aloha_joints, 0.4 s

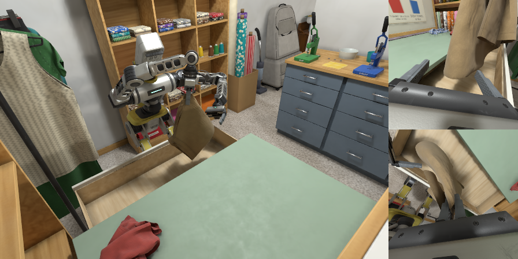R joints 131 -5 -106 51 -55 111 -3, 454 -2 1032, 2 -22 -97, 82 -55 14, 8. L joints 49 71 -61 120 -47 15 -74, 464 133 854, 51 -84 -18, -85 -47 -24, 110. Torso joints 223. Base. Camera 1253 -518 1523, -68 46 -57, 60 80 -7
[0.863, 1.246, -1.067, 2.087, -0.820, 0.263, -1.290, 1.00, 2.281, -0.092, -1.854, 0.891, -0.967, 1.941, -0.053, 0.08, 0.223, 0.000, 0.000, 0.000]

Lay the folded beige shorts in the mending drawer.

[0.990, 1.177, -1.209, 2.067, -0.955, 0.203, -1.152, 0.75, 2.282, -0.093, -1.854, 0.889, -0.966, 1.942, -0.052, 0.07, 0.223, 0.000, 0.000, 0.000]
